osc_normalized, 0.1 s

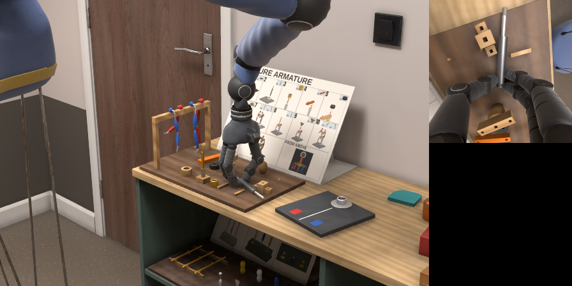R 726 -253 35, -1 0 -100, -89 45 1, 11, tips 0 -17 176, 15 16 178, -15 17 178. Base. Camera -769 -1289 825, 75 56 -35, 60 -80 -1

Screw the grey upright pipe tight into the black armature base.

[0.016, 0.035, 0.000, 0.000, 0.000, 0.000, 1.00, 0.000, 0.000, 0.000, 0.000, 0.000, 0.000, 0.000, 0.000, 0.000, 0.000, 0.000, 0.000]
